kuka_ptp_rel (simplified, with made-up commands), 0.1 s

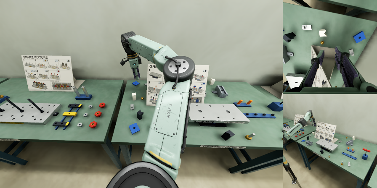R joints 27 117 -96 66 -71 100 -61, 834 47 182, 3 -16 -99, 99 16 0, 33. Torso joints 619. Base. Head 1 41. Camera 240 2 537, 76 2 -65, 2 -100 0

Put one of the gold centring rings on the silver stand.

PTP_REL {A1 -0.28, A2 0.05, A3 -0.82, A4 0.44, A5 0.05, A6 0.27, A7 4.14}
